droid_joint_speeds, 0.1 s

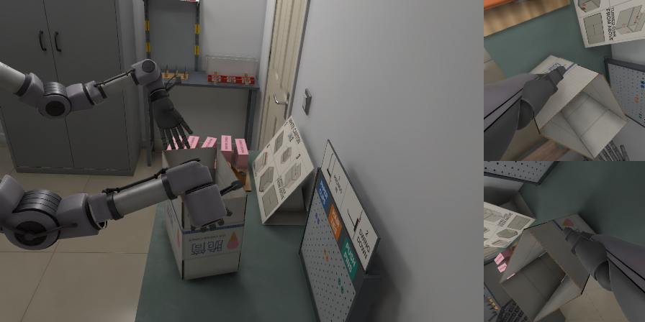R joints 43 10 66 57 -95 90, 656 -166 1205, 3 100 -8, 27 -9 -96, 29, tips 56 104 74, 30 143 97, 5 154 102, -20 144 98, -44 120 88. L joints 42 11 68 59 -94 91, 655 175 1207, 6 -100 -7, -27 -8 96, 28, tips 56 -104 74, 30 -141 100, 5 -153 103, -20 -145 98, -44 -120 88. Torso joints 694. Base. Camera 445 -917 1803, 32 78 -53, 94 -33 8

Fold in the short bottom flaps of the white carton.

[0.08, -0.01, -0.11, -0.02, 0.02, -0.04, 0.70, 0.000, 0.000, 0.000, 0.000, 0.000, 0.000, 0.000, 0.000, 0.000, 0.000, 0.000, 0.000, 0.000, 0.000, 0.000, 0.09, -0.02, -0.11, -0.02, 0.02, -0.04, 0.71, 0.000, 0.000, 0.000, 0.000, 0.000, 0.000, 0.000, 0.000, 0.000, 0.000, 0.000, 0.000, 0.000, 0.000, 0.000, 0.002, 0.000, 0.000, 0.00]
